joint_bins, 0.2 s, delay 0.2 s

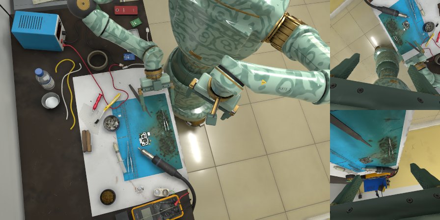R joints 96 29 -128 128 17 -59 -69, 420 -14 95, 53 56 -64, -74 68 -2, 110. L joints 143 32 -109 102 161 -109 98, 438 135 403, 0 0 -100, 0 -100 0, 110. Torso joints 288. Camera 752 92 1129, -30 -7 -95, -53 84 11

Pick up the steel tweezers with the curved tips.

126 121 130 120 131 129 129 162 128 128 128 128 128 128 128 255 128
